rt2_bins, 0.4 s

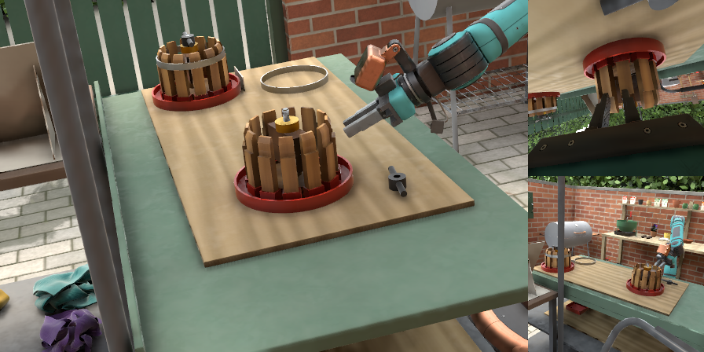R 525 167 113, 87 -3 -49, 1 100 -4, 22. Base. Camera 521 1639 711, 11 -90 -42, -99 -6 -12

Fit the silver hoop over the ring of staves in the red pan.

0 118 36 132 86 163 94 205 128 128 128
